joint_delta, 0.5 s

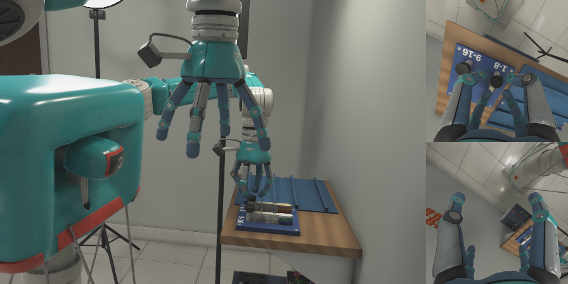R joints 117 56 -75 100 121 -98 -18, 405 -141 257, 0 0 -100, 0 100 0, 126, tips 0 -73 123, 72 0 123, 0 72 123, -72 0 123. L joints 90 69 -79 122 -83 82 -121, 399 229 57, 1 0 -100, -98 22 -1, 33, tips 0 23 123, 23 0 124, 0 -23 123, -23 0 123. Torso joints 340. Base. Camera 546 -604 355, -28 94 -21, 96 29 3

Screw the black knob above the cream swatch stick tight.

R498500499501499501500500 L572573543552605552502499t500500500i500500500m500500500r500500500 T501 B500500500
